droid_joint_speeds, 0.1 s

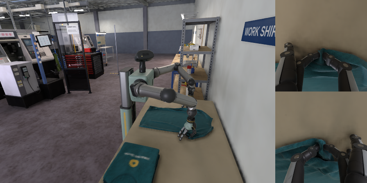R joints 105 41 -126 104 -63 5 -51, 515 -255 16, 1 0 -100, -93 -37 -1, 0, tips 0 -10 142, 23 83 143, 0 7 143, -23 81 144. L joints 105 41 -126 101 -63 6 -39, 527 257 18, 0 0 -100, 99 -14 0, 1, tips 0 11 142, 23 -84 143, 0 -8 143, -23 -82 144. Torso joints 682. Base. Camera 425 -1321 822, -29 89 -36, 95 29 -3

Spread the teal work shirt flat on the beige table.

[0.00, 0.00, 0.00, 0.00, 0.00, 0.00, 0.00, 1.00, 0.000, 0.000, 0.000, 0.000, 0.000, 0.000, 0.000, 0.000, 0.000, 0.000, -0.017, 0.008, 0.00, 0.00, 0.00, 0.00, 0.00, 0.00, 0.00, 1.00, 0.000, 0.000, 0.000, 0.000, 0.000, 0.000, 0.000, 0.000, 0.000, 0.000, 0.013, -0.001, 0.000, 0.000, 0.000, 0.00]
